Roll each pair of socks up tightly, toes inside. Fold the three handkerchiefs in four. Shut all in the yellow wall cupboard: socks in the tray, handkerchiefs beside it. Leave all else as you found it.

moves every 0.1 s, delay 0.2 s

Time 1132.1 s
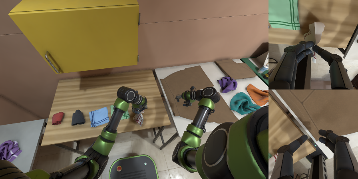C554 R586685353497598521591511460030t500476645i512523647m488523647e559655264 L507678333503600501599497516000t500506643i512493645m488491646e453653257 E491554

R501499499 L492511498500500501500
R502499498 L499512499499500502500
R504499498 L506511500499500503500
R505499498 L509510501500500503500
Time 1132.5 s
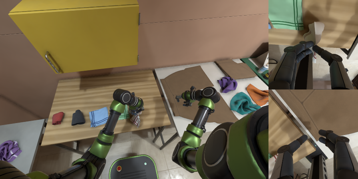C554 R586685353497598521591511460030t500476645i512523647m488523647e559655264 L502681332503600501599497515000t500506643i512493645m488491646e451654254 E491554

R505499498 L511509501500500503500
R505499498 L513507501500500503500
R505499498 L515505501500500503500
R506499498 L517504501500500503500
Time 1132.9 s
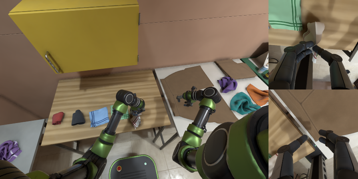C554 R588685353497598521591511460030t500476645i512523647m488523647e560655264 L505685332500600500599500515000t500506643i512493645m488491646e452654255 E491554

R507499498 L518504501500500503500
R507499498 L518504502500500504500
R506499498 L519504502500500504500
R506499498 L519505502499500504500
